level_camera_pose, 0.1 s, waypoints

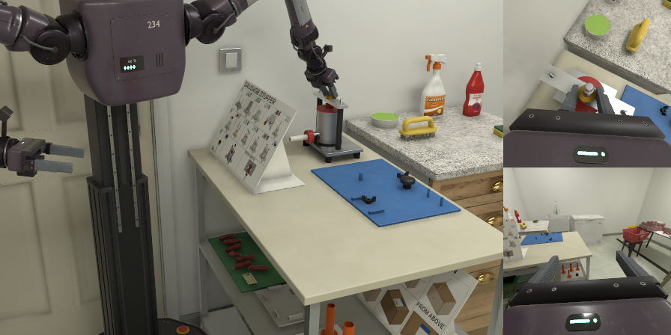R -386 486 1193, 99 14 5, 7 -12 -99, 110. L 287 593 2100, 42 80 42, 70 0 -72, 33. Base. Camera 821, 0 39 92, 100 0 0
R403621548599514505507488401110 L572648775542580542570500428033 B500500500

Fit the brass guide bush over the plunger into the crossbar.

L572648775542581541570500428048 B501500500
